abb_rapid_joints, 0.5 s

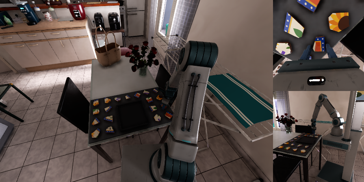R joints 15 37 1 120 -1 24 -68, 478 -105 782, 0 0 -100, 82 -58 0, 52. Torso joints 479. Base. Camera 3 147 1490, 67 -3 -74, -4 -100 0
MoveAbsJ [15.1,36.7,1.0,119.9,-1.0,23.5,-68.0], vmax, fine, tool0;
g_MoveTo 51.8;
Set_torso [479.4];
Set_base [0.0,0.0,0.0];

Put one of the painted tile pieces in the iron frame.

MoveAbsJ [15.0,37.2,1.0,119.8,-1.1,23.0,-68.0], vmax, fine, tool0;
g_MoveTo 37.8;
Set_base [0.1,0.0,0.0];
